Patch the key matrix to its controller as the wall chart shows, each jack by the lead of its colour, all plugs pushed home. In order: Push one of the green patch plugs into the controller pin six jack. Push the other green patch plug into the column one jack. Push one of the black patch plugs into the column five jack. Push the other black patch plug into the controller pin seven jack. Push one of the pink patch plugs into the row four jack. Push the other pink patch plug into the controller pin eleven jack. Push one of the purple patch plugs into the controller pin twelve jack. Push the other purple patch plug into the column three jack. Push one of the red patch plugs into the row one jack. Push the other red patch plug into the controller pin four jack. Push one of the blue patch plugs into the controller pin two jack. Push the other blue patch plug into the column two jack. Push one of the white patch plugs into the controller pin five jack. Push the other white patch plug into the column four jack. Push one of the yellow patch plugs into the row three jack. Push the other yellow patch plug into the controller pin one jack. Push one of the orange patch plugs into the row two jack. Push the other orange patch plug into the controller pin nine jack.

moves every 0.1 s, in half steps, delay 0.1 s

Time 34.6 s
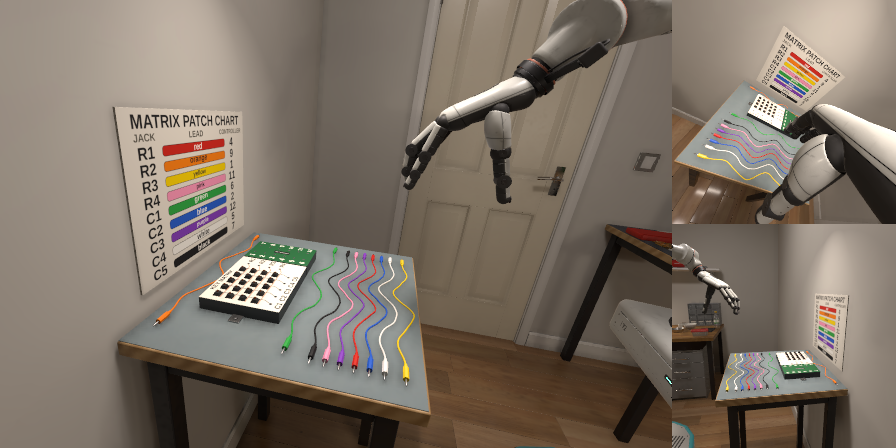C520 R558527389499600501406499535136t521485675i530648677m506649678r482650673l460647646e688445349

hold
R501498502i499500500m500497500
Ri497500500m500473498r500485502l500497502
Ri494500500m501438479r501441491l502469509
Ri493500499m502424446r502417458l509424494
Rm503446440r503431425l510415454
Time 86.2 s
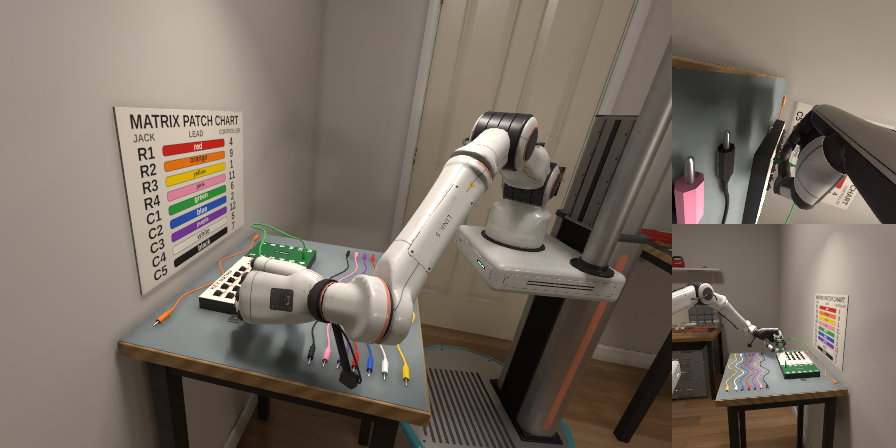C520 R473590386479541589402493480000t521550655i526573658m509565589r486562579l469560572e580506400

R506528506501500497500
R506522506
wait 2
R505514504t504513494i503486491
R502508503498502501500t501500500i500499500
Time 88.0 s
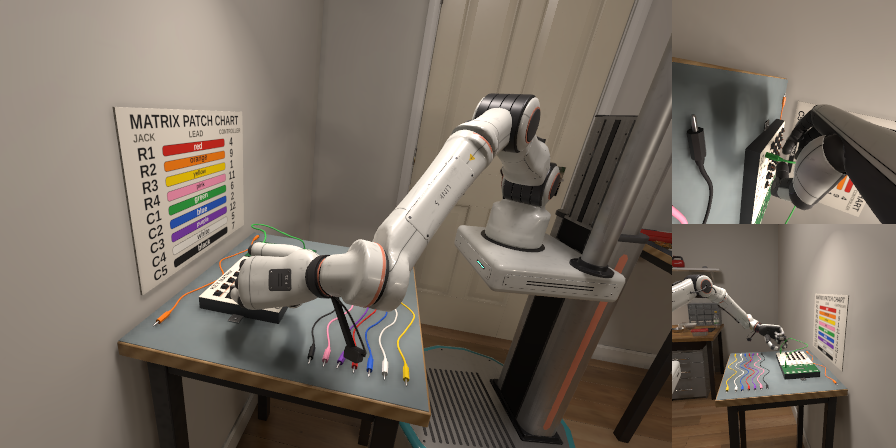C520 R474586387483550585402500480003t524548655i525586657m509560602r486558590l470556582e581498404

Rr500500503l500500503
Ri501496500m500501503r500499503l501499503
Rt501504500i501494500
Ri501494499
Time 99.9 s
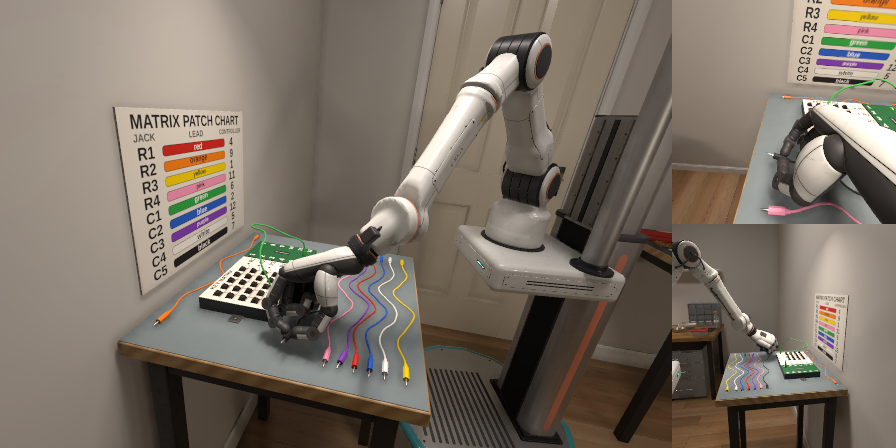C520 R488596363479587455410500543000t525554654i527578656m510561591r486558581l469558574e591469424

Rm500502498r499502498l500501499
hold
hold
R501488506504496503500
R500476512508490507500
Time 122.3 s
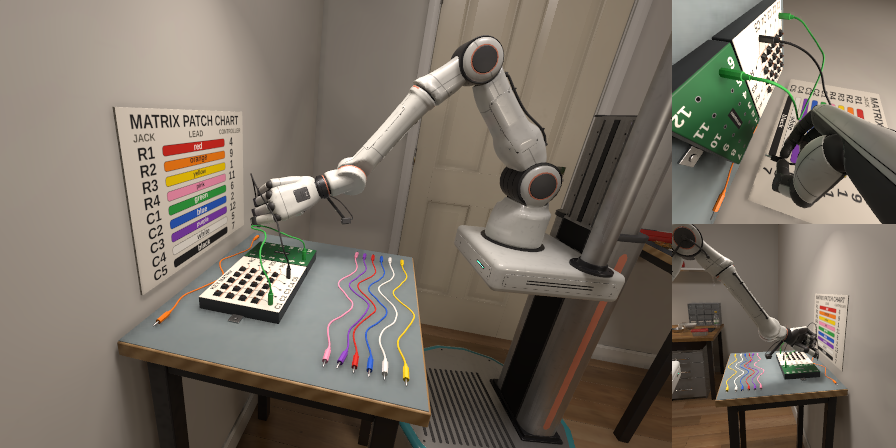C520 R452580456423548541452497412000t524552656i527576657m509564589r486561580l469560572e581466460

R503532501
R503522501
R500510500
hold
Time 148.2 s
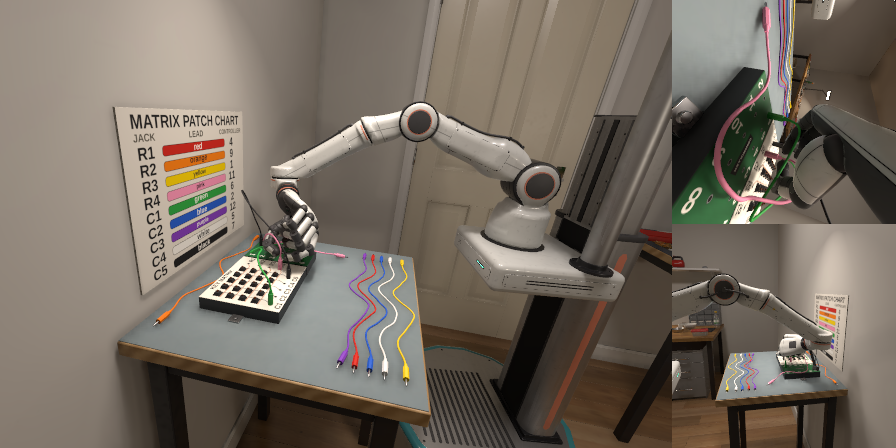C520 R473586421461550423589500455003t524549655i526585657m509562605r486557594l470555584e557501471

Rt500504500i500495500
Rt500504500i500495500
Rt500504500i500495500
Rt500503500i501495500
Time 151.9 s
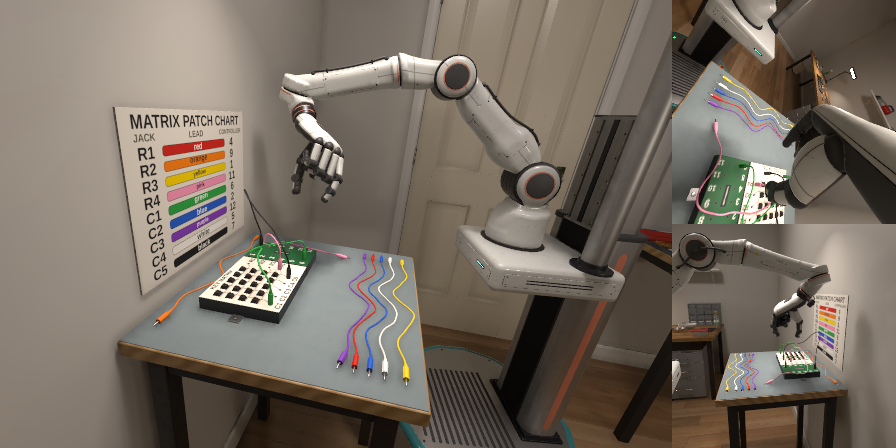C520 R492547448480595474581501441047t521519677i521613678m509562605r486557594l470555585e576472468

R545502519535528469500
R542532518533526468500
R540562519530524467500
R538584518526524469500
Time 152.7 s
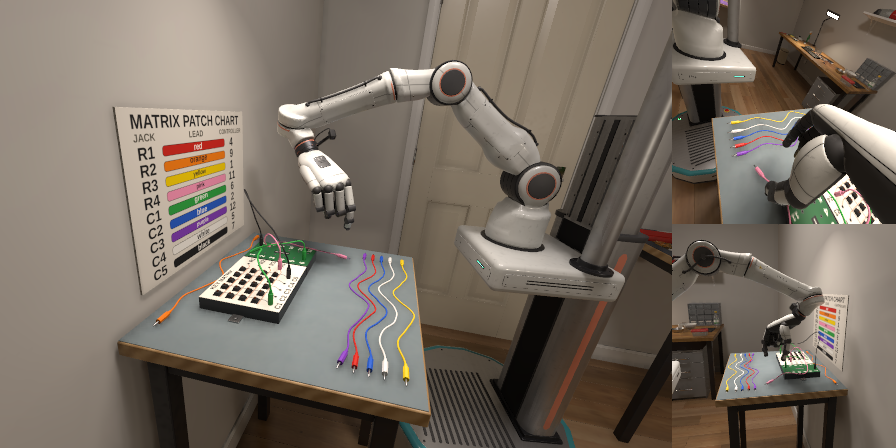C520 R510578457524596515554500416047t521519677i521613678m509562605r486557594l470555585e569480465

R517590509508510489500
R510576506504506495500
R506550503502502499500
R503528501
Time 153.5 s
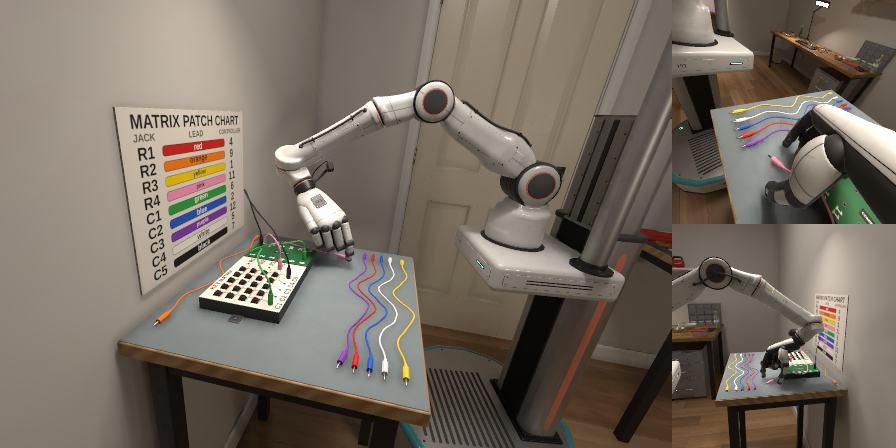C520 R512594458530594517551500414047t521519677i521613678m509562605r486557594l470555585e563488466

R503502501500504500500t500503496i500494490
R504510500500508500500t501509488i502489480
R506516499500512500500t502511479i502489481
R506518499501514502500t501505486i502491489
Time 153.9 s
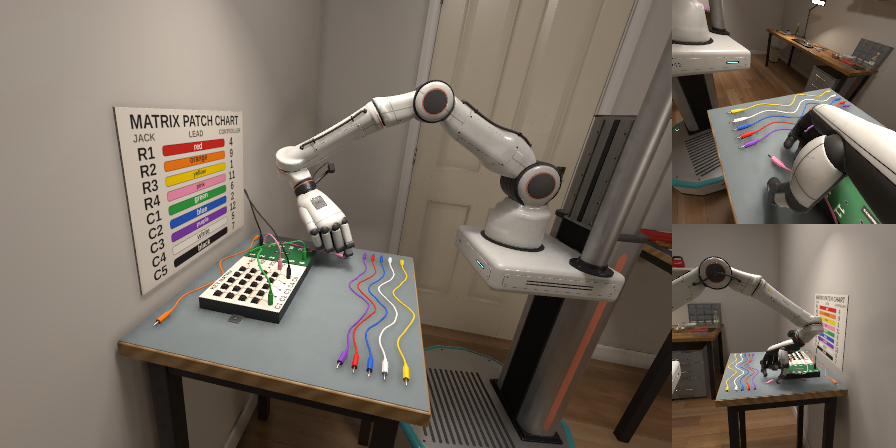C520 R513597458531594516545500411029t523531660i523600658m509562605r486557594l470555585e563489467

R506518499499514503500t500502492i501490497
R504516500498512501500t500506497i501489500
R504516500500508500500t501512497i500495500
R503516501500504500500i501495500
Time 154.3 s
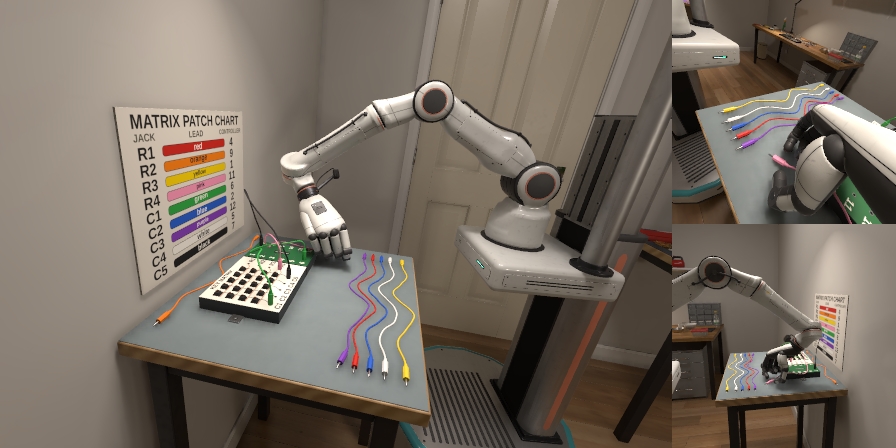C520 R513601458532594513538500407018t523536655i525590657m509562605r486557594l470555585e563489468

R502514499
R502510499t501500500i500499500
Rt501502498i501494497m500500498r500500498l500500499
Rt500498500i500499500m499500500r499500500l501500500
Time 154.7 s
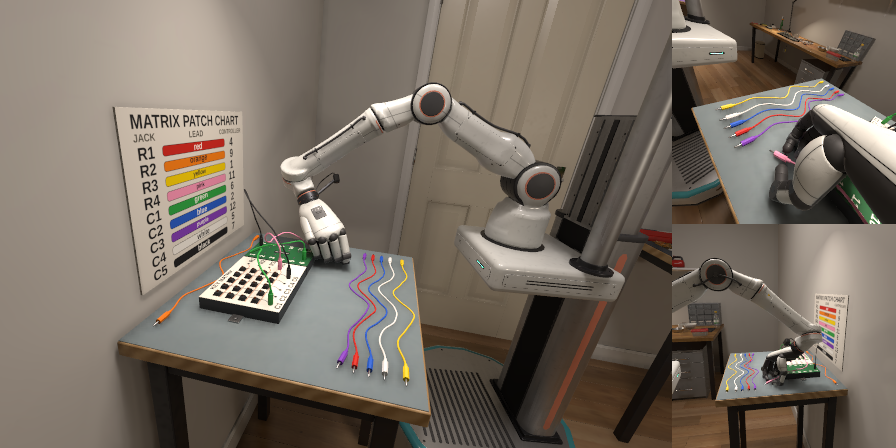C520 R513603458532594513537500407011t524542654i525587656m509562605r486557594l470555584e563490469

Rt500503500m500500501l501500500
Rt500506499i500496499m499500500r500500499l500500499
Rt500502500i500499500m500500501r500500501l500500501
Rt500504501i500496501r500500501l500500501
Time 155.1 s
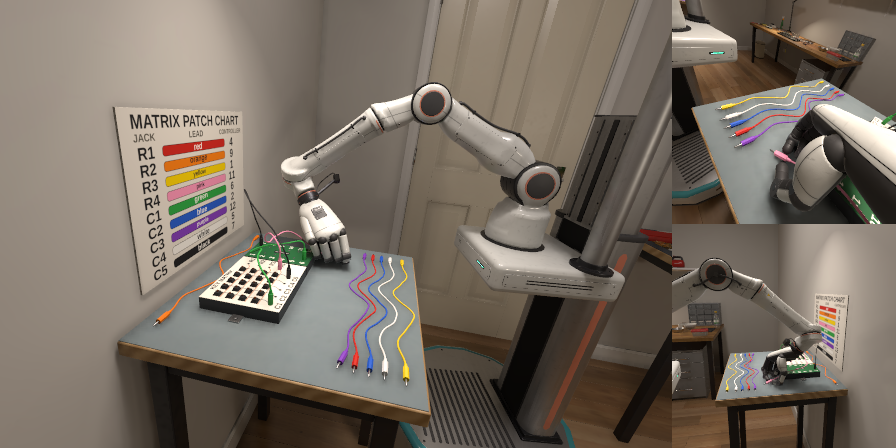C520 R513603458532594513537500407005t524546653i526584656m508562605r486557593l470555584e563490469

Rt500503501i500497501m500500501r500500501l500500501
Ri500495500
Rt500504500i501494500
Rt500504500
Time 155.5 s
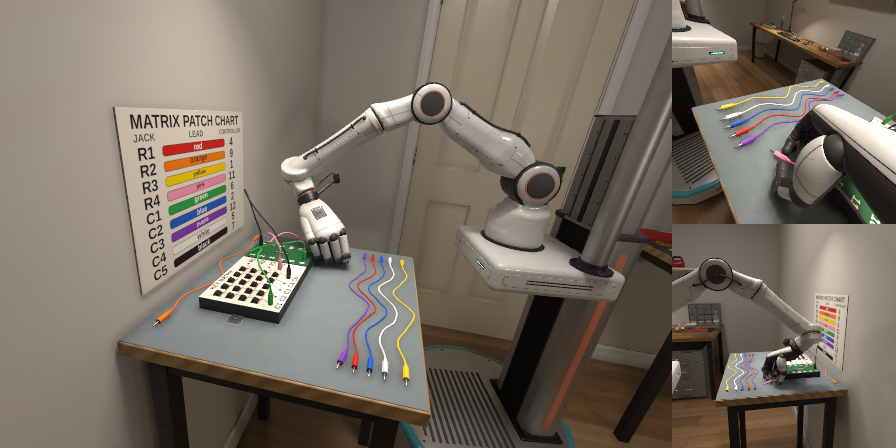C520 R513603458532594513537500407000t524550655i526580658m509561605r486557594l469555585e563490469

Rt500502499i500497498
Rt501512494i502487493m500500497r500501497l501501497
Rt503521489i504479487m500499495r500500496l501501496
Rt504524487i505477485r500500496
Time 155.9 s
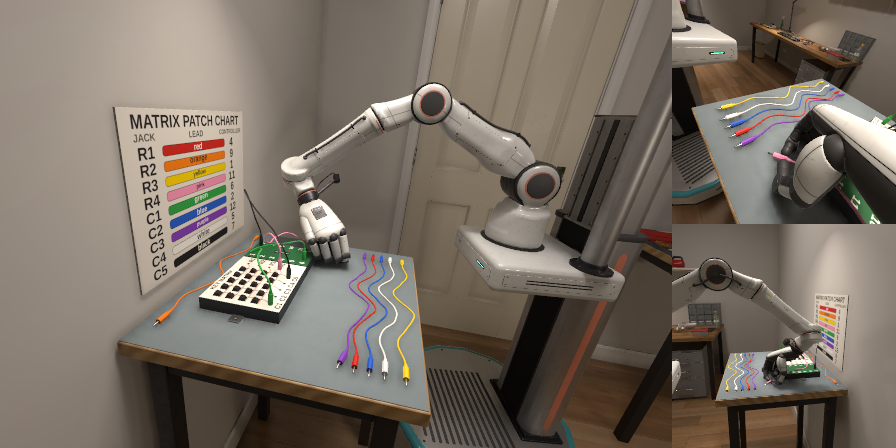C520 R513603458532594513537500407000t524552653i526577656m509561602r486558591l470556582e563490469

Rm500500495r500500496l501501496
Rt504523489i504478486m500500495r500500496
Rr500501496l501501497
R501496502m500500496r500501496l500501497
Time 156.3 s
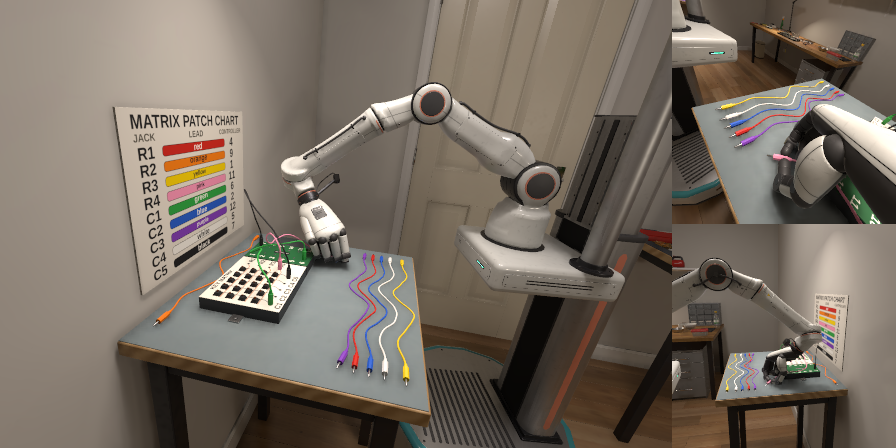C520 R513603458532594513537500407000t523553653i527577656m509561596r486557587l470557578e563490469

R501490502t505523488m500500496r500501496l500501497
R503480501m500500496r500501496l500501497
R502470499m500501497r500501496l500501497
R502468499
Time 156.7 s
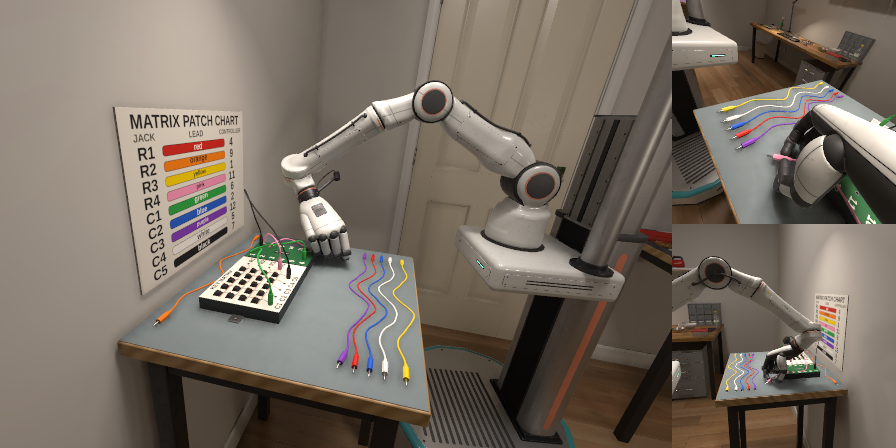C520 R513598458532594513537500407000t523553653i527578656m509561591r486559581l469559574e564488468

R503472501m500502498r499502498l500501498
R503482501
hold
hold
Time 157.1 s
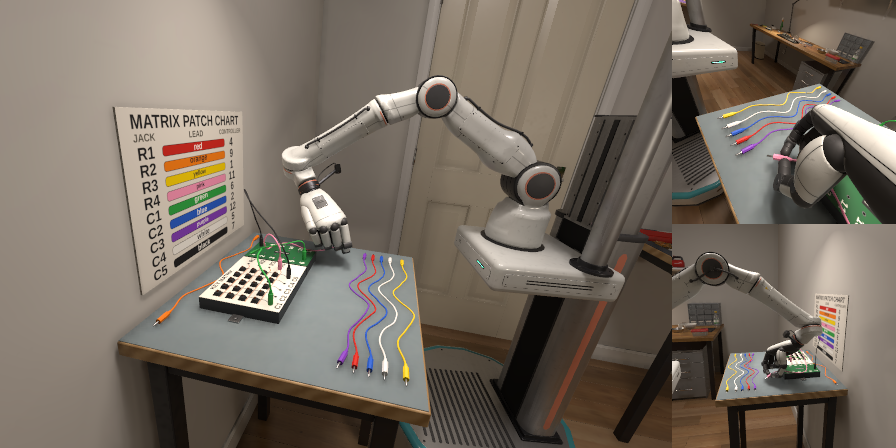C520 R513595458532594513537500407000t523553653i527578656m509563590r486560580l469560572e565486468

R501500502
hold
R500494500499500503500
R499484498497498506500
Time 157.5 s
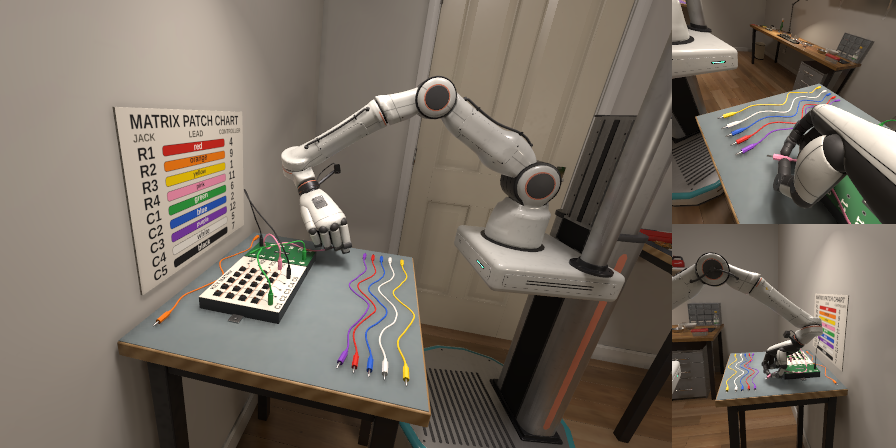C520 R513595458531594513537500407000t523553653i527578656m509563590r486560580l469560572e565485468

R494468497495496512500
R486448496491492521500
R481430495486488528500
R476418493480484534500
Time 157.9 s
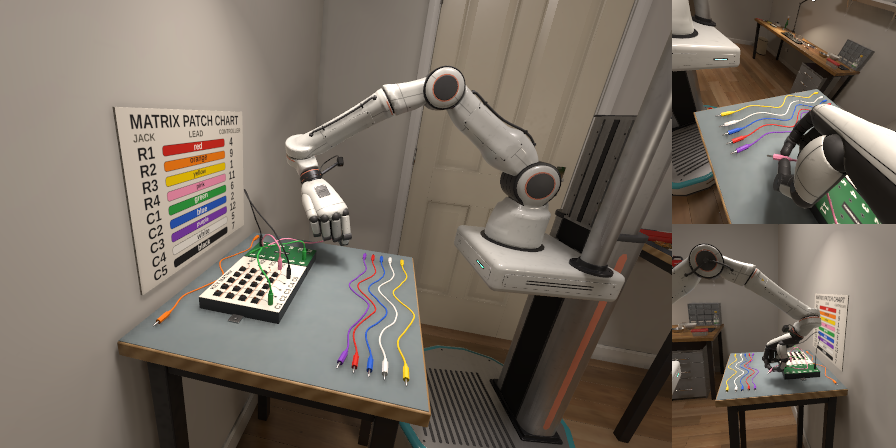C520 R509585456516598508543500410000t523553653i527578656m509563590r486560580l469560572e572477468

R470416492478482538500
R468422492476484539500
R471428493473484538500
R471438493473482538500
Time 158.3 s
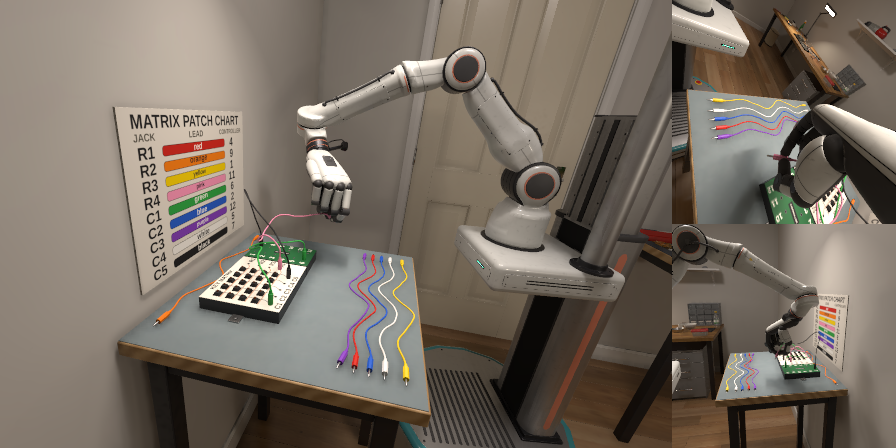C520 R501568453486599490555499417000t523553653i527578656m509563590r486560580l469560572e582467470

R469448494472482536500
R467456493469482535500
R468466495468484534500
R469476494466484533500
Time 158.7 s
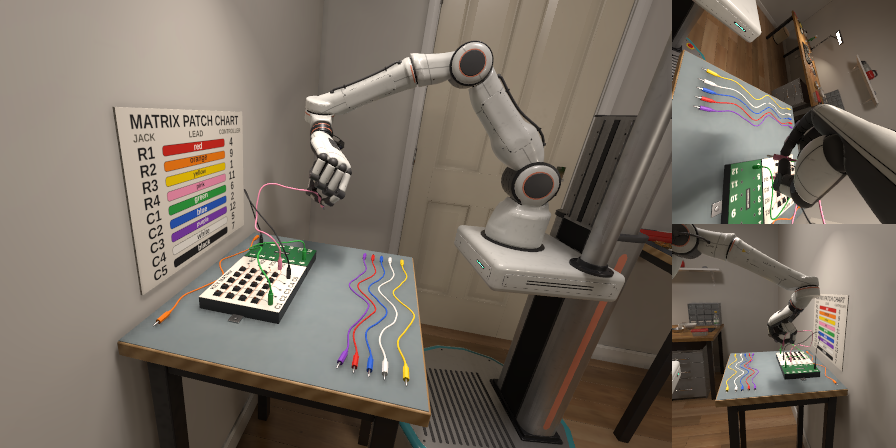C520 R491556450461584462568498426000t523553653i527578656m509563590r486560580l469560572e585465473

R468486492466482533500
R467494493465482531500
R468504495465484528500
R472518495468486525500
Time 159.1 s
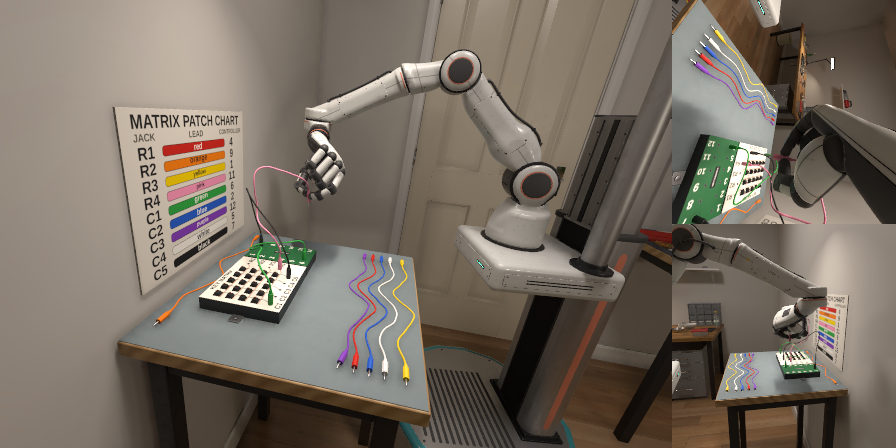C520 R484554447452564440576497435000t523553653i527578656m509563590r486560580l469560572e579471478

R479530496474490519500
R486540496482494512500
R494548497490496508500
R499554498
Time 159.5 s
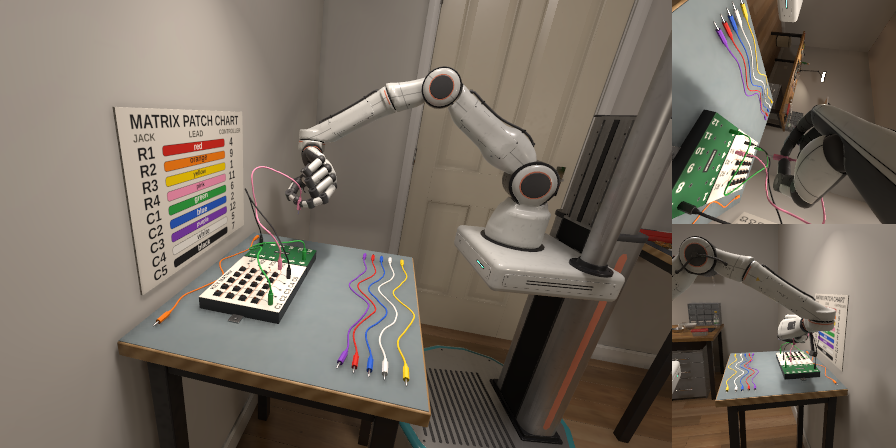C520 R480562446450549429581496441000t523553653i527578656m509563590r486560580l469560572e571480482

R502554499498500501500
R503554501
R503554501
R503554501
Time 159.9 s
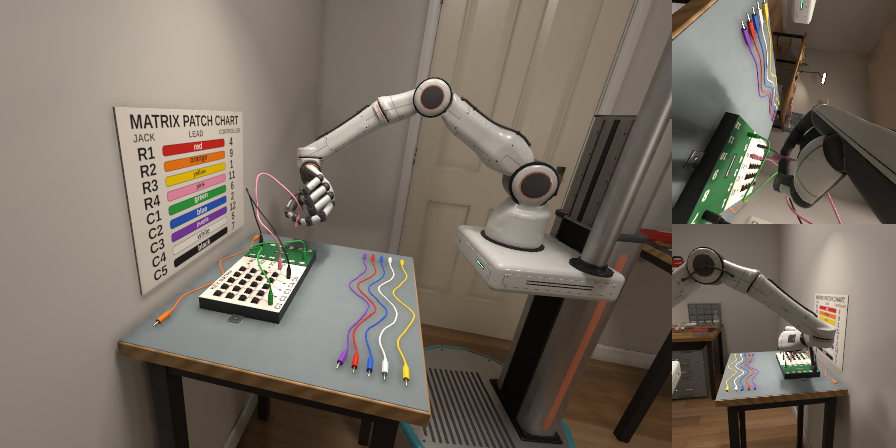C520 R480574446450548428581496441000t523553653i527578656m509563590r486560580l469560572e567487483

R503552501
R503546501
R503534501
R502522499
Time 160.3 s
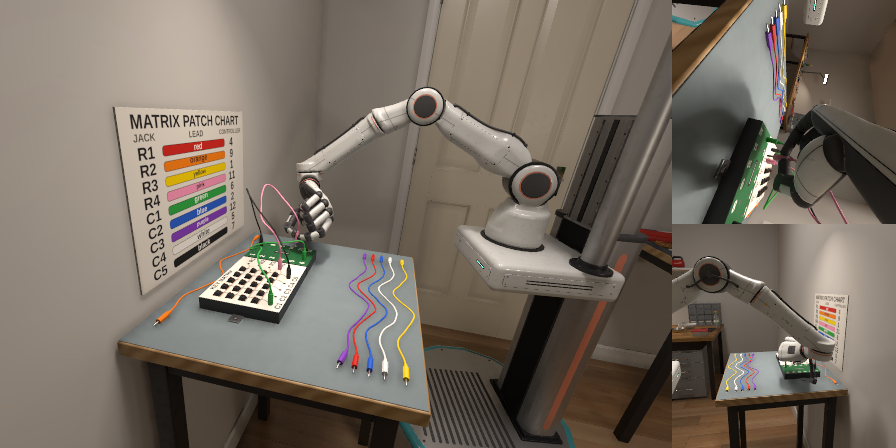C520 R480585446450548428581496441000t523553653i527578656m509563590r486560580l469560572e564492484

R502510499
R503504501
R503500501
hold
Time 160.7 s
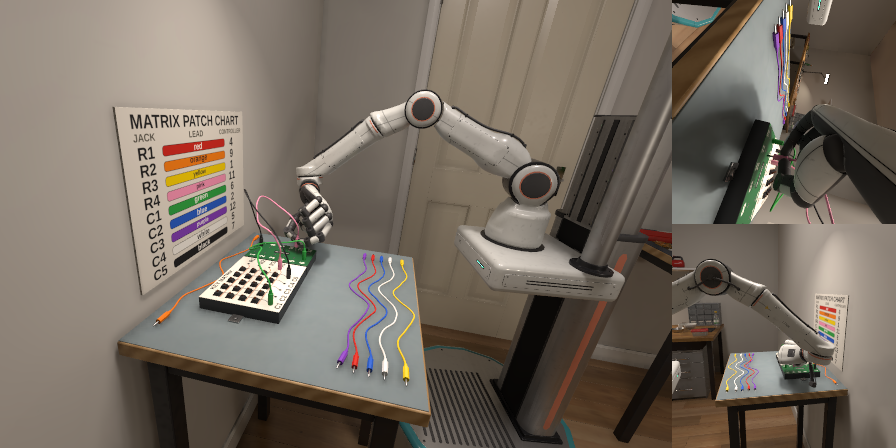C520 R480586446450548428581496441000t523553653i527578656m509563590r486560580l469560572e564493484

hold
R503498494509500491500
R502498487514500483500
R502500487511498487500
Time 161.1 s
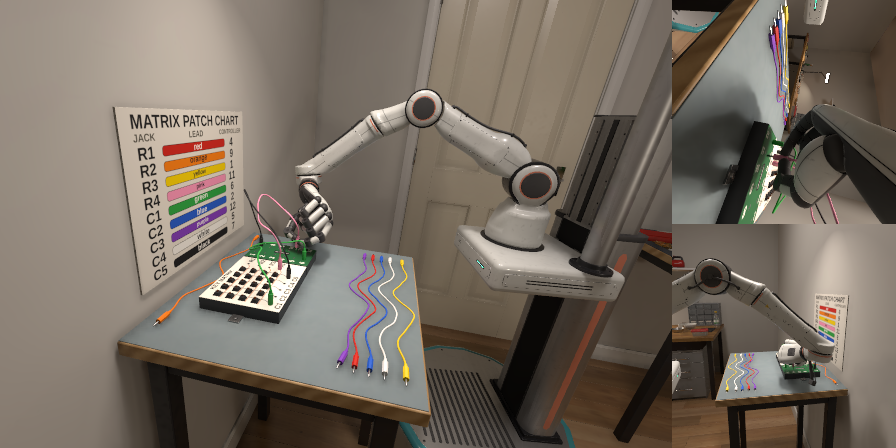C520 R480587445453555431580494441000t523553653i527578656m509563590r486560580l469560572e564492482

R504506495507498492500
R504506503
R504502507
R504502511
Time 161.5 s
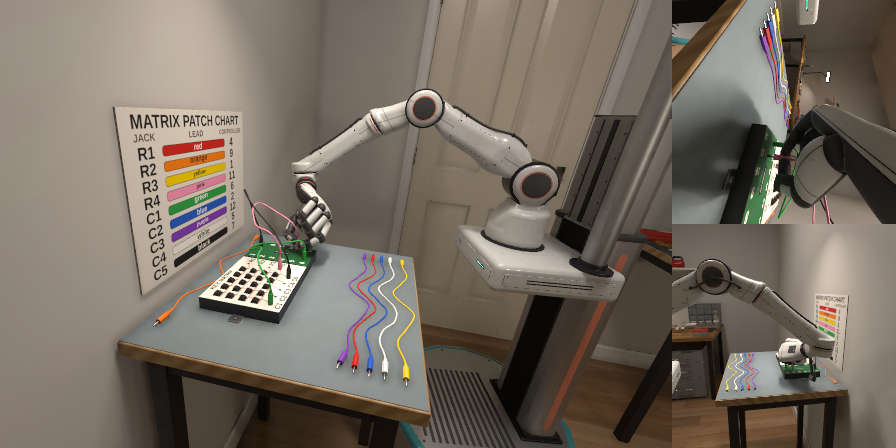C520 R481588445456559432581493441000t523553653i527578656m509563590r486560580l469560572e564492482

R503502514
R503504514495502503500
R504504511490502508500
R506508506490500508500
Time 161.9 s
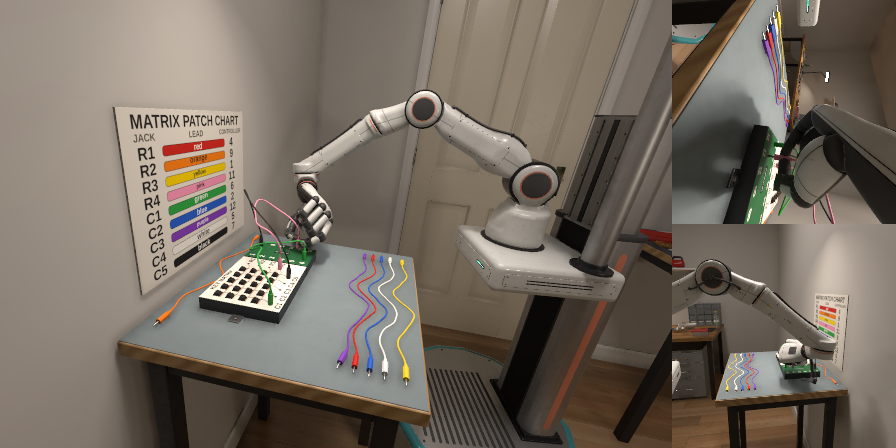C520 R481588447453554430580493441000t523553653i527578656m509563590r486560580l469560572e564493484

R505510502
R503510501498500501500
hold
hold
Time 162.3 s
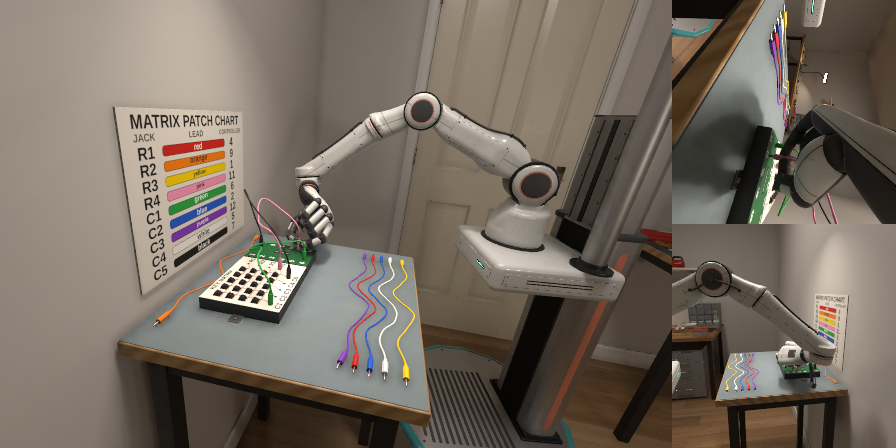C520 R481589447453553429580493441000t523553653i527578656m509563590r486560580l469560572e563494484

hold
R503504501
R503506501
R502506503
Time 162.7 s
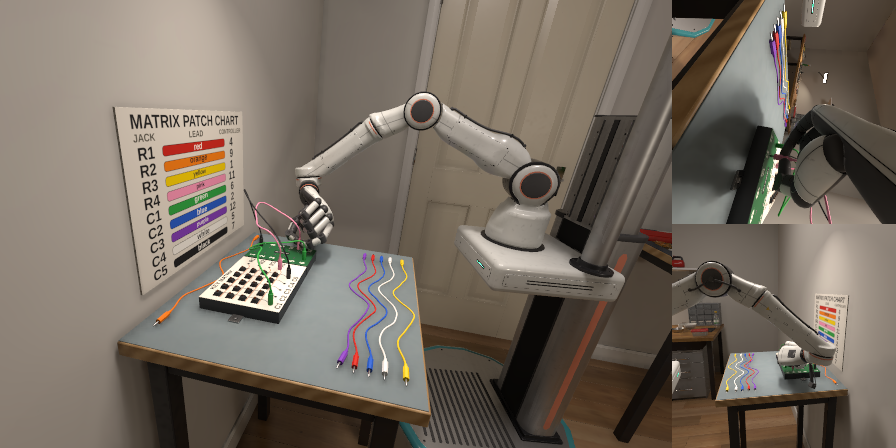C520 R481589447453553429580493441000t523554653i527578656m509563590r486560580l469560572e563494484

R502506503
hold
hold
R503508501
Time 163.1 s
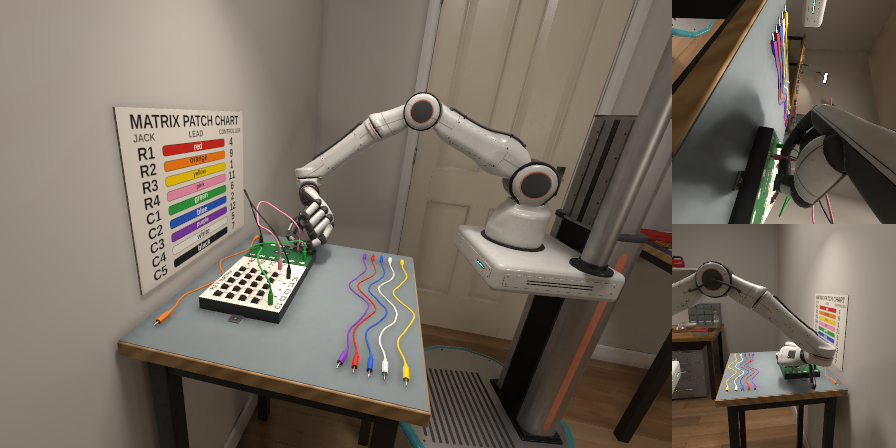C520 R481589447453553429580493441000t522554653i527578656m509563590r486560580l469560572e563495484

R503512501
R505518502499500498500
R505524502
R506528499499500498500
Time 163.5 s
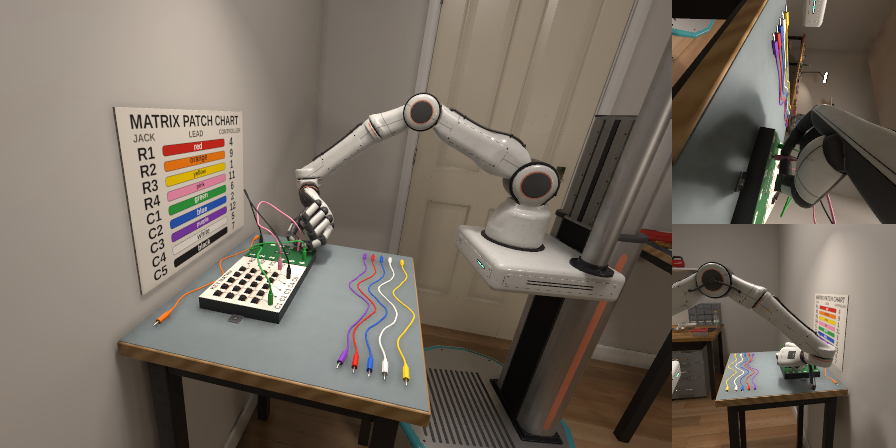C520 R482591448453553429580492441000t520554653i527578656m509563590r486560580l469560572e563495485

R506530499
R506532499499500498500
R506530499
R508518498
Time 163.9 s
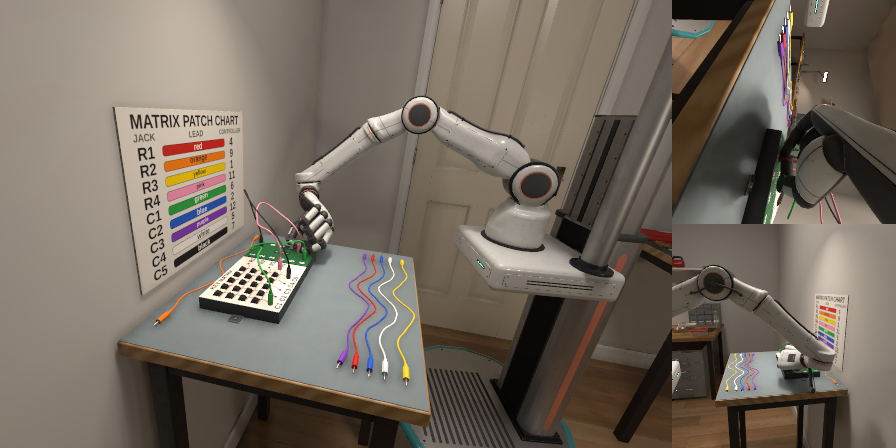C520 R482593448453553429580492441000t518554653i527578656m509563590r486560580l469560572e562497485

R508518498499500498500
hold
hold
R506512499t505511495i502488493
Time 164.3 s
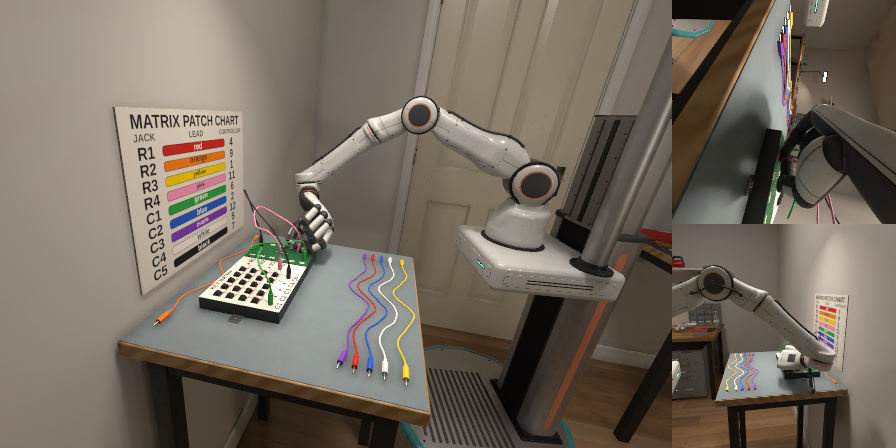C520 R482593448453553429580491441000t518554653i527578656m509563590r486560580l469560572e562497485

R504504500500498500500t501500500i500499500
R503488501499498503500t500499500i500501500
R501468502499500503500t500498500i500502500
R505454509501500502500t500498500i500503500
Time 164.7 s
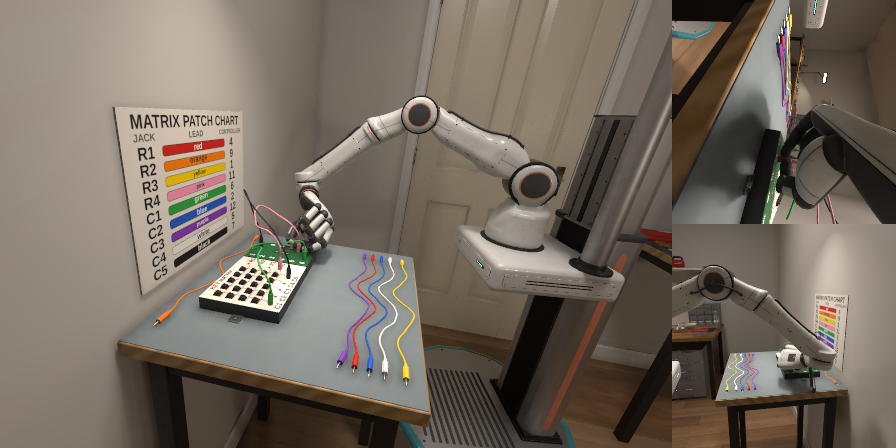C520 R482589448453553429580492441000t518552653i526579657m509563590r486560580l469560572e563495485

R511450516505500497500t500497500i500503500
R521452529511498491500t502492501i499509500m500499506r500499502l501497503
R531448540520498487500t503486503i498514500m500499508r500497509l500498504
R539446549528496480500t503483503i498517500m500500509l501497508
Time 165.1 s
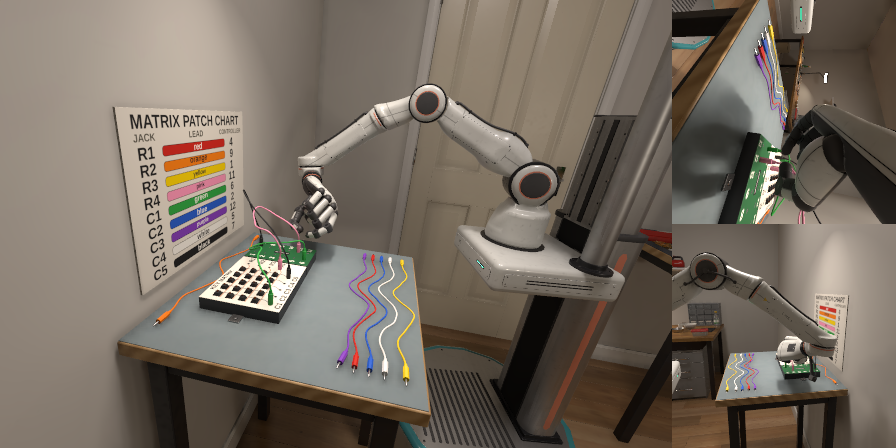C520 R486580454457562434580493441010t520544654i525589657m509562595r486558583l469558575e569486485

R541440553534496474500t498483510i496517507m500500509r500499504l500499505
R539434549535494473500t498485517i497517518m500500507r500500503
R538426539536492475500t500489518i498509518r500500503l500500502
R536416519535488476500t502493511m500500502l501500502
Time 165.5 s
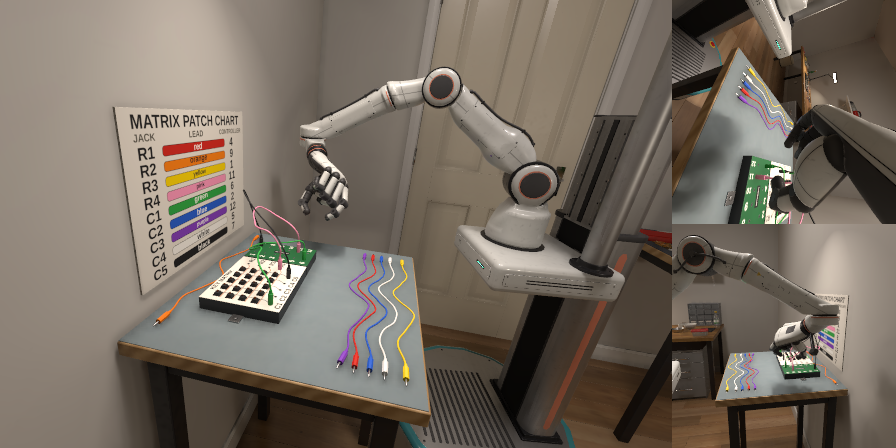C520 R496567466473584452581493442042t519523672i521611674m509562604r486557590l469556580e575476482

R532408500534484479500i500502504r500500503l501500502
R534414490536482478500r500500503l501500502
R537426484538480479500t502500500
R539450483541478479500t500499500l500499502
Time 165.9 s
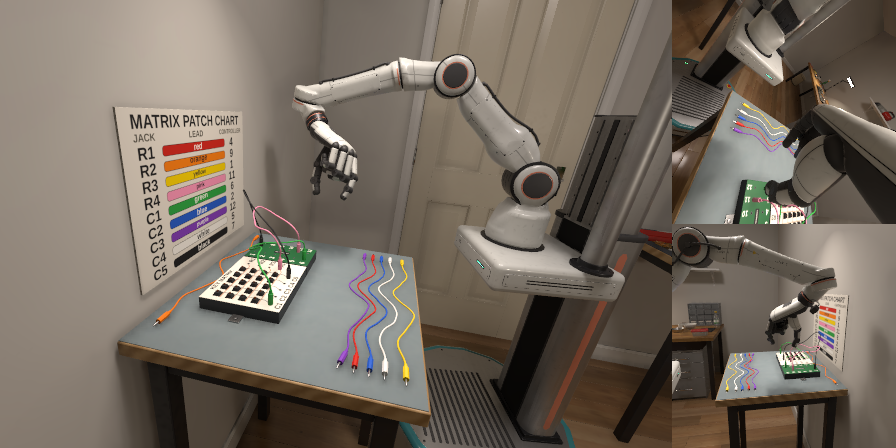C520 R505548466493597479588496452046t522520677i521613678m509562605r486557593l470556583e578471473

R540476482544478480500
R542508481544478480500t499500500
R542536481545478482500l501500500
R541566484544480485500
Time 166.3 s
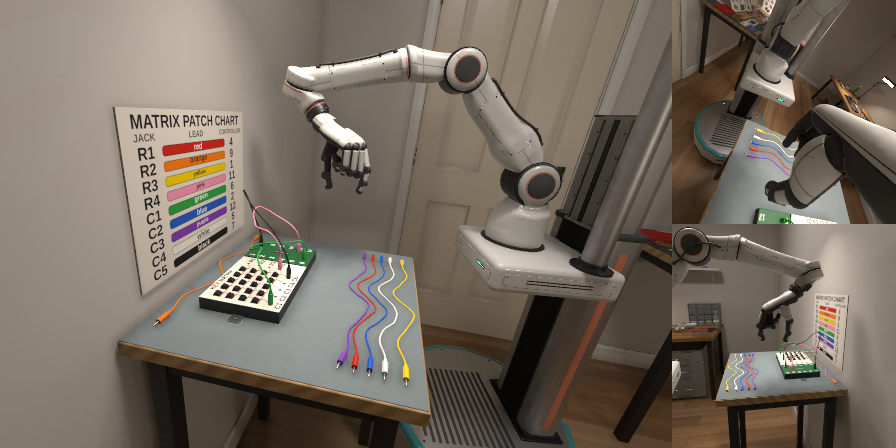C520 R515552464507599513594498466046t521520677i521613678m509562605r486557594l470555584e578469463

R540584485542482488500
R536594487536484491500
R533598489531486494500
R527600492525488495500
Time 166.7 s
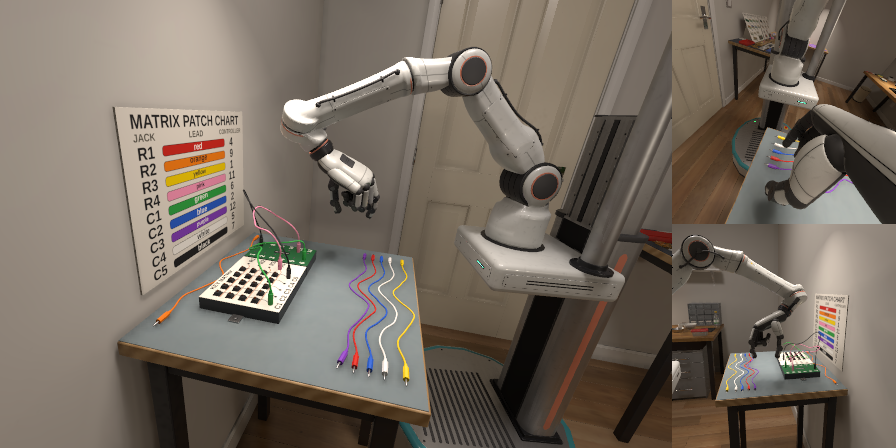C520 R522573463511591540597499476046t521520677i521613678m509562605r486557594l470555584e575473453

R524598494521490497500
R516586496513494499500
R511570499507496501500
R507546501
